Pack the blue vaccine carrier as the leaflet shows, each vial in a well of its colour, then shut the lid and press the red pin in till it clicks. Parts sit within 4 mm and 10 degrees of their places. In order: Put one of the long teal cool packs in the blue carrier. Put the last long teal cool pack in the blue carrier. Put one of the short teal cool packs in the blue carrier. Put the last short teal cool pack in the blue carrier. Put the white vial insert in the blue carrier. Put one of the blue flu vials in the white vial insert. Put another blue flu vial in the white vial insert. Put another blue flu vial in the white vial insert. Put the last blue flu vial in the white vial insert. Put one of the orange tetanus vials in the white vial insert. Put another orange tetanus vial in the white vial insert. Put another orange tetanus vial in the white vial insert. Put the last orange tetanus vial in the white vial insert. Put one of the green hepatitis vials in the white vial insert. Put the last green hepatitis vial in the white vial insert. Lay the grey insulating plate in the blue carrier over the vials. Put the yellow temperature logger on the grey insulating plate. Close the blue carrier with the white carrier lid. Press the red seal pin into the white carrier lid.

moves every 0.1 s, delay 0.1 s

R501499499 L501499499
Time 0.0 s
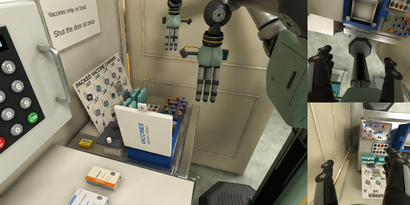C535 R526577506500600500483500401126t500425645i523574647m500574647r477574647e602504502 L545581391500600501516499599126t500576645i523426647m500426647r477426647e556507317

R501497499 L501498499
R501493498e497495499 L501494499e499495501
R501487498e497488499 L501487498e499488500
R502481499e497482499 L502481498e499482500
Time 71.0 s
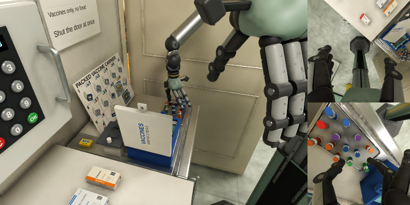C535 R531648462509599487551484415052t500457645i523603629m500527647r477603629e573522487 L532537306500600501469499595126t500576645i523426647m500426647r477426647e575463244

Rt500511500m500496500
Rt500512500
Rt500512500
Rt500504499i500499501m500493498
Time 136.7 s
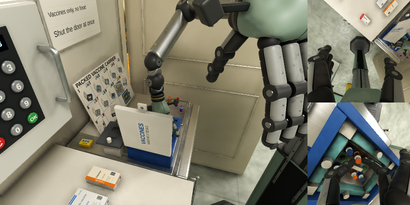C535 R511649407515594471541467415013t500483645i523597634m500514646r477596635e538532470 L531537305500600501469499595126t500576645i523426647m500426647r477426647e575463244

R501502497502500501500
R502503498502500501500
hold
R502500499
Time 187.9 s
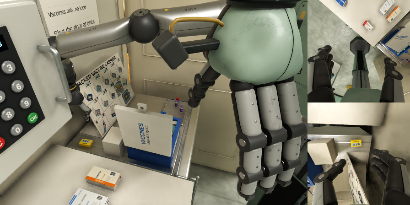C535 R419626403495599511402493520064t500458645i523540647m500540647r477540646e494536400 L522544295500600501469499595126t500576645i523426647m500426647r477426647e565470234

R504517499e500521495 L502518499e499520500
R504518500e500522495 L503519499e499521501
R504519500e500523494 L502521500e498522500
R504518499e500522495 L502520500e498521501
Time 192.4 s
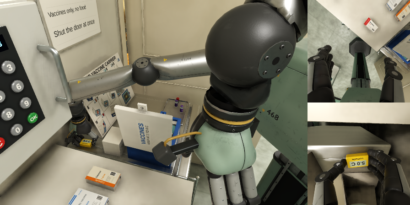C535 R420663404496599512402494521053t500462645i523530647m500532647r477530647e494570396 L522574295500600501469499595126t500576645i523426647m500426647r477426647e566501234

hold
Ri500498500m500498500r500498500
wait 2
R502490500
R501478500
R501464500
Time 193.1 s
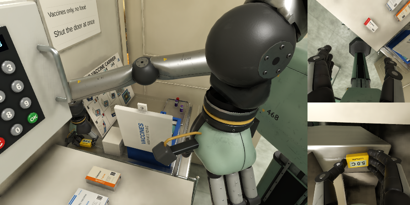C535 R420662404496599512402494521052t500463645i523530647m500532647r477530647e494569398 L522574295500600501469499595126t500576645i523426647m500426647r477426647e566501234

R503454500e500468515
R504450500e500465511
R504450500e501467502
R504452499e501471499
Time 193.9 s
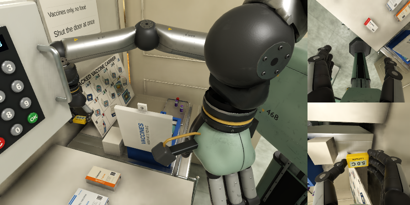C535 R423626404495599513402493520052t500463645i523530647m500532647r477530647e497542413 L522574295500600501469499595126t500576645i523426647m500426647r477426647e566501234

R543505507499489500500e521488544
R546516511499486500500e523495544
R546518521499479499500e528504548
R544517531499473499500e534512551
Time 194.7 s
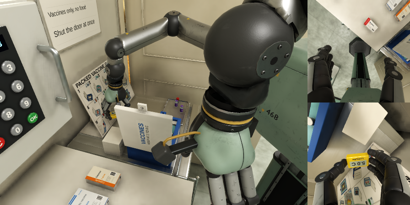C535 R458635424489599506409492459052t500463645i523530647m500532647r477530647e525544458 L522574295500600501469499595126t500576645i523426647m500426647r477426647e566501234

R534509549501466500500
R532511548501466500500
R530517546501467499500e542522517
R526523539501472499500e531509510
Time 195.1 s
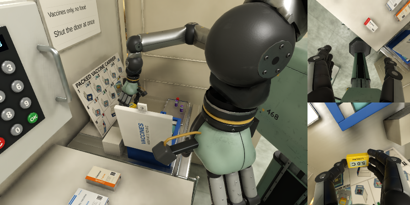C535 R473640445487599500442492419052t500463645i523530647m500532647r477530647e549559472 L522574295500600501469499595126t500576645i523426647m500426647r477426647e566501234

R519533527501480499500e517503505
R510537514500489500500e505499502
R504532505e497499499
R502523500
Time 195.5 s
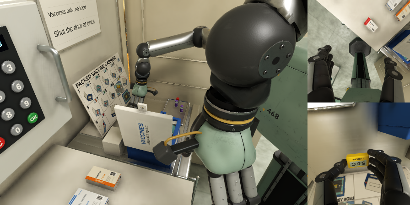C535 R482654457489599496469492405052t500463645i523530647m500532647r477530647e558561475 L522574295500600501469499595126t500576645i523426647m500426647r477426647e566501234

R501511499
R502502499
hold
hold
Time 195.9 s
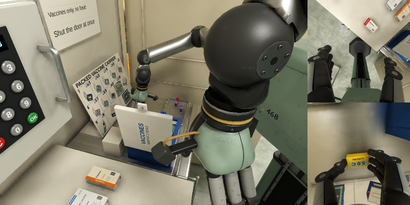C535 R482661458489599496469492405052t500463645i523530647m500532647r477530647e557561475 L522574295500600501469499595126t500576645i523426647m500426647r477426647e566501234

R501498499500499500500
hold
R501499500
hold
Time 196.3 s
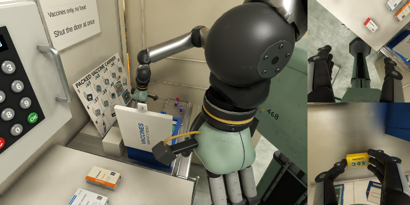C535 R482660458489599496470492405052t500463645i523530647m500532647r477530647e557561474 L522574295500600501469499595126t500576645i523426647m500426647r477426647e566501234

hold
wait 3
R499499499
hold
hold
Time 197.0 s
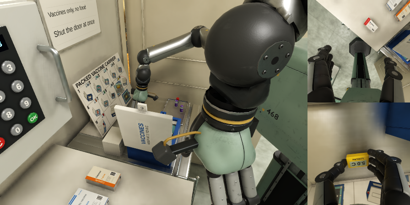C535 R481661458489599496470492405052t500463645i523530647m500532647r477530647e556561474 L522574295500600501469499595126t500576645i523426647m500426647r477426647e566501234

hold
R502501498501501500500
R502503498501501499500
R502504498
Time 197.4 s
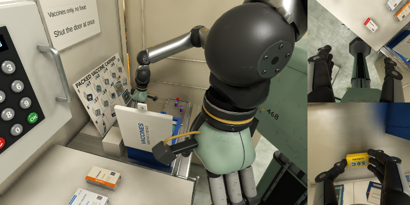C535 R481661457489599496469493405052t500463645i523530647m500532647r477530647e556561474 L522574295500600501469499595126t500576645i523426647m500426647r477426647e566501234

R501504499
R501503499
R502502499
hold
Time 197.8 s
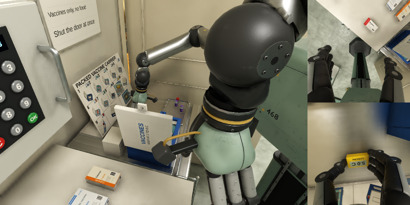C535 R481663457490599497469493405052t500463645i523530647m500532647r477530647e554561474 L522574295500600501469499595126t500576645i523426647m500426647r477426647e566501234

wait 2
Rt500502500i500499500m500498500
R501498500t500499500i500499500m500499500r500499500
Ri500501500m500501500r500501500
R501498499
Rt500499500i500502500m500502500r500502500
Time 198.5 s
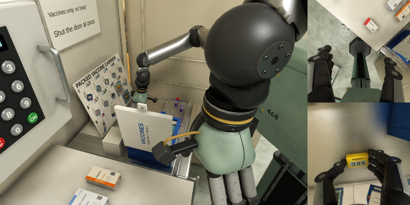C535 R482664457490599496469493405054t500461645i523530647m500533647r477530647e554561474 L522574295500600501469499595126t500576645i523426647m500426647r477426647e566501234

Ri500502500m500502500r500502500
Rt500495500i500506500m500506500r500506500
Rt500494500i500509500m500506500r500510500
Rt500496500m500505500r500508500
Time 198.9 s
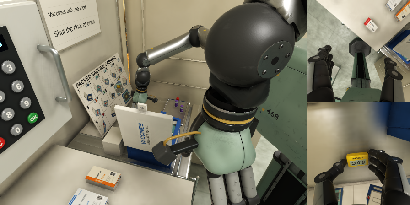C535 R481663457490599497469493405060t500459645i523534647m500537647r477534647e554561474 L522574295500600501469499595126t500576645i523426647m500426647r477426647e566501234

Rt500499500
Rt500501500
R501496500 L502496499
R501490500e497491499 L502491499e499492501
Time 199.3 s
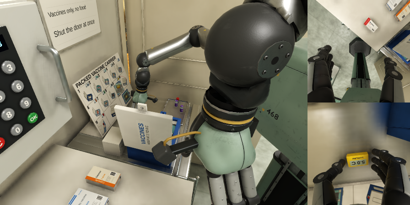C535 R481663457490599497469493405065t500457645i523540647m500540647r477540647e554561474 L522574295500600501469499595126t500576645i523426647m500426647r477426647e566501234

R501483499e496483499 L502484499e498484501
R502478499e497478499 L502479499e498479501
R502473500e498478500 L501475499e499477502
R502473500e499478500 L501473499e500476503
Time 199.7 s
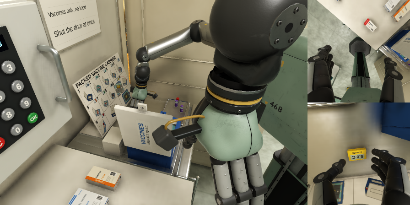C535 R482656457490599497469494405065t500457645i523540647m500540647r477540647e554555474 L522566295500600501469499595126t500576645i523426647m500426647r477426647e566495234

R501476499e497479499 L502477500e499478502
R501477499e497478499 L502477500e499479502
R501479500e497480499 L502480499e498481501
R502478499e497480499 L502479499e499480501
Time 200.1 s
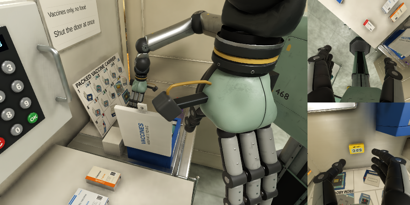C535 R481645457490599496469493405065t500457645i523540647m500540647r477540647e555545474 L522556295500600501469499595126t500576645i523426647m500426647r477426647e566484234

R501478499e497479499 L502479499e499479501
R502480499e497479499 L502480499e498480501
R501479500e497479499 L502480499e498480501
R502478500e497479499 L501478499e499479502
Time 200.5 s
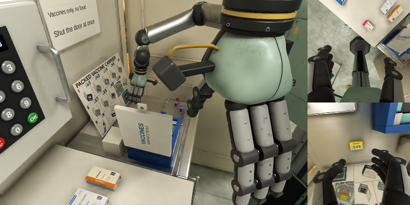C535 R481636457490599496469493405065t500458645i523540647m500540647r477540647e555536474 L522547295500600501469499595126t500576645i523426647m500426647r477426647e566475234

R501478499e497479499 L501479499e499480502
R502480499e497481499 L502481499e498481501
R501483499e495479499 L502484499e497482500
R501489500e495483498 L502490499e497487500
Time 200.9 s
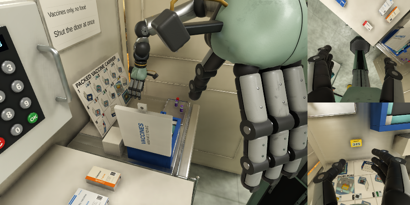C535 R481628457490599496469493405065t500458645i523540647m500540647r477540647e555527474 L522538295500600501469499595126t500576645i523426647m500426647r477426647e566466234

L502496499
R501498499
hold
hold
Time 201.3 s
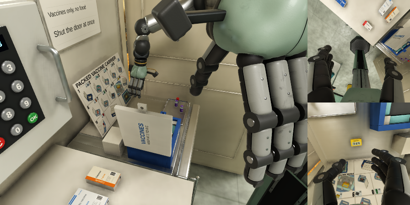C535 R481626457490599497469493405065t500458645i523540647m500540647r477540647e554523474 L522537295500600501469499595126t500576645i523426647m500426647r477426647e566463234

hold
Rt500500501i500502500m500501500r500502500
Rt500493502i500511501m500507501r500511501
Rt500482503i500532499m500519502r500532499
Rt500473501i500552488m500528501r500552488
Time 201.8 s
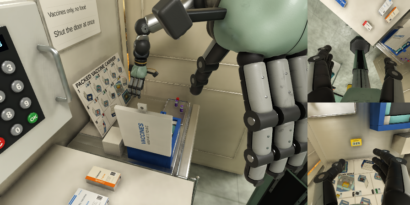C535 R481626457490599497469493405072t500454646i523547648m500544648r477547648e554523474 L522537295500600501469499595126t500576645i523426647m500426647r477426647e566463234

Rt500474498i500544485m500526498r500544485
Rt500484498i500529485r500524488
Rt500490497i500514490m500507498r500513491
Rt500495499i500507494r500509493
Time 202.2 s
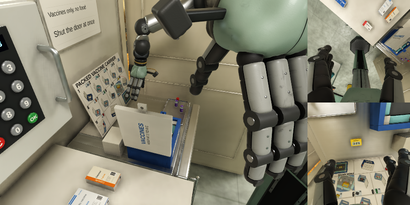C535 R481626457490599497469493405126t500428646i523598633m500572647r477595635e554523474 L522537295500600501469499595126t500576645i523426647m500426647r477426647e566463234

Rt500497499
R501496499501499500500t500502499m500497500
R501488500500496500500t500507500m500493500
R501486500499489499500t500509500m500491500
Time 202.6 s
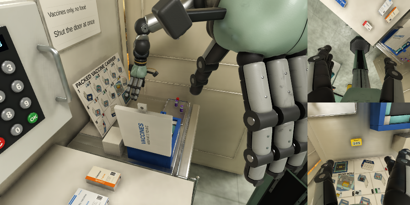C535 R481625457490599497471494405126t500427645i523598633m500572647r477601631e554523474 L522537295500600501469499595126t500576645i523426647m500426647r477426647e566463234

R502501500499476498500t500510500m500490500
R502517500499465498500t500509500m500490500
R501523500499462498500t500508500m500489500
R501525499499461497500t500506500m500489500
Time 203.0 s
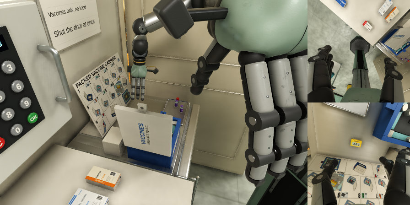C535 R482628458495600491510492401103t500438645i523598633m500559647r477601631e552523473 L522537295500600501469499595126t500576645i523426647m500426647r477426647e566463234

R500525499499461497500t500506499m500489500
R501525499500461498500t500506499m500489500
R501525499500461498500t500507499m500489500
R502526499500462498500t500508500m500489500
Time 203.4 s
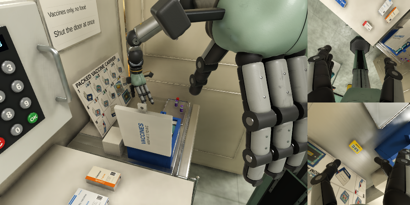C535 R481639458505599490564489424083t500445645i523598633m500546647r477601631e540523468 L522537295500600501469499595126t500576645i523426647m500426647r477426647e566463234

R502528499501462498500t500509500m500488500e472513481
R502529499501467498500t500509500m500495500e476516481
R502527498501481499500t500509500m500495500
R501521498501492500500t500509500m500496500
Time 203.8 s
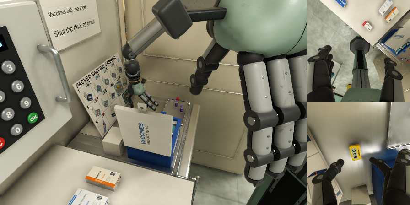C535 R481652458513599495593486465063t500454645i523598633m500535647r477601631e528528460 L522537295500600501469499595126t500576645i523426647m500426647r477426647e566463234

R502510499t500509500
R502501500500500501500t500510500
Rt500503500i500504497m500494499r500501499
Ri500504496m500499500
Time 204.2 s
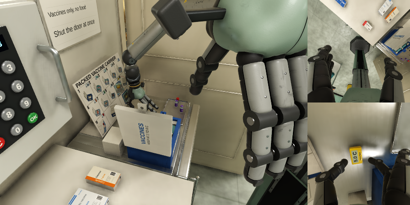C535 R481656458513599496594487469049t500464645i523598633m500531647r477601631e525531458 L522537295500600501469499595126t500576645i523426647m500426647r477426647e566463234

Rt500502500i500504496m500501500r500502498
Rt500503500r500503497
hold
hold
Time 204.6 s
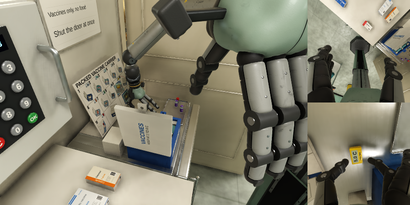C535 R481656458513599496594487469047t500466645i523602629m500531647r477600631e526531458 L522537295500600501469499595126t500576645i523426647m500426647r477426647e566463234

hold
R500506500500499500500t500501500r500504497
R499513500500498499500
R499515500r500502498
R500513499500499500500t500502500m500498500
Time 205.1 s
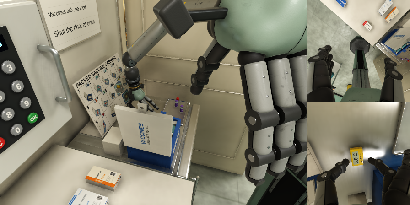C535 R481659458513599496594486470046t500467645i523602629m500531647r477602630e523533455 L522537295500600501469499595126t500576645i523426647m500426647r477426647e566463234

R501508500t500505500m500495500
Rt500505500
R503502499t500505500m500495500
Rt500505500m500495500
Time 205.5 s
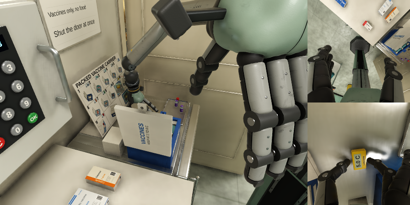C535 R480663458513599497595487471040t500470645i523602629m500527647r477603629e522536454 L522537295500600501469499595126t500576645i523426647m500426647r477426647e566463234

Rt500505500m500495500
Rt500505500m500495500
Rt500501500m500499500
Rt500502500i500497502m500496499r500497503
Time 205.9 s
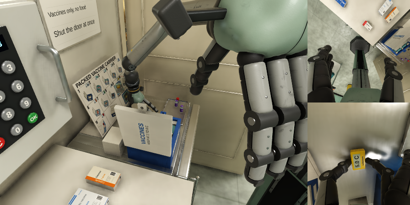C535 R480663458512599497595487471032t500473645i523602629m500523647r477603629e522536454 L522537295500600501469499595126t500576645i523426647m500426647r477426647e566463234

R504499499i500496503r500494505
R504490500t500503499i500497503m500495498
R502478500i500498502m500495499
R500463500i500497503m500496499r500496503
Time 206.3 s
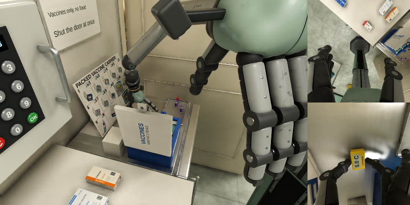C535 R481661458513599497595486471032t500473645i523599632m500523646r477597634e523535454 L522537295500600501469499595126t500576645i523426647m500426647r477426647e566463234

R502454498i500495504
R505452490501500499500
R510455479502500498500
R516469463502500497500
